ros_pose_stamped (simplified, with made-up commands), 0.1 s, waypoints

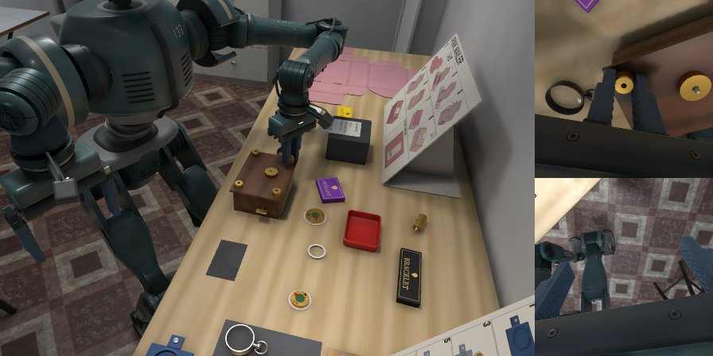R 341 -339 219, 0 0 -100, 0 -100 0, 110. L 363 164 83, 0 0 -100, -18 -98 0, 18. Base. Camera 804 -472 646, -48 60 -63, 77 64 2
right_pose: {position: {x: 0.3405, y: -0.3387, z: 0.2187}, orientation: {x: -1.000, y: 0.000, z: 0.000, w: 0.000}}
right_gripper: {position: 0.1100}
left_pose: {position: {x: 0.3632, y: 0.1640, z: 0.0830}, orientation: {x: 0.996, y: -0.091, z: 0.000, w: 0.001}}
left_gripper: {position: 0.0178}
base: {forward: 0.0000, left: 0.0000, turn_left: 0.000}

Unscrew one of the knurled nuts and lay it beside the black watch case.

right_pose: {position: {x: 0.3406, y: -0.3389, z: 0.2188}, orientation: {x: -1.000, y: 0.000, z: 0.000, w: 0.000}}
left_pose: {position: {x: 0.3632, y: 0.1638, z: 0.0827}, orientation: {x: 0.984, y: 0.178, z: 0.000, w: 0.001}}
left_gripper: {position: 0.0087}
base: {forward: -0.0001, left: 0.0005, turn_left: 0.000}
